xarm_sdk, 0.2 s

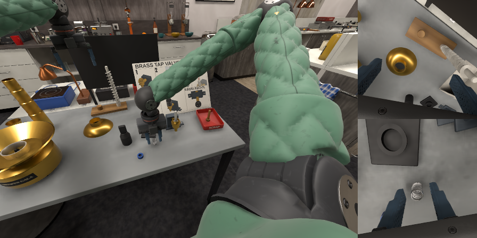R 506 -233 29, 0 0 -100, -36 -93 0, 40. L 901 -112 281, 0 0 -100, 0 -100 0, 110. Camera 128 -59 475, 60 -50 -63, -64 -77 0
right.set_servo_cartesian([505.8, -233.4, 28.9, 179.9, 0.0, -21.4])
right.set_gripper_position(306)
left.set_servo_cartesian([900.9, -111.7, 281.0, -179.9, 0.1, 0.1])
left.set_gripper_position(850)

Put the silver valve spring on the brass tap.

right.set_servo_cartesian([505.8, -233.7, 26.0, 180.0, 0.0, -21.4])
left.set_servo_cartesian([901.0, -111.4, 281.0, -179.8, 0.1, 0.1])
